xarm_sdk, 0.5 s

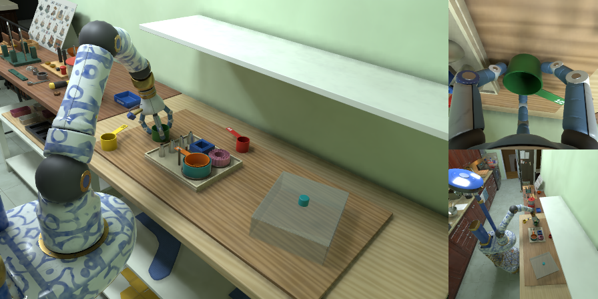R 546 273 905, 23 -12 -97, 50 87 1, 65, tips 0 -40 146, 36 20 146, -35 20 146. Base. Camera -216 -694 1585, 65 55 -52, 68 -73 6
arm.set_servo_cartesian([546.3, 272.6, 905.1, 179.3, 14.7, 150.1])
arm.set_gripper_position(389)
arm.move_thumb(0.0, -40.0, 146.4)
arm.move_index(36.0, 20.5, 146.2)
arm.move_middle(-34.9, 19.8, 146.2)
base.move(0.0, 0.0, 0.0)

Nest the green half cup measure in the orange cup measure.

arm.set_servo_cartesian([546.2, 273.0, 938.2, 179.4, 14.2, 150.2])
arm.set_gripper_position(438)
arm.move_thumb(0.0, -45.0, 146.4)
arm.move_index(38.5, 22.2, 146.2)
arm.move_middle(-38.9, 21.8, 146.2)
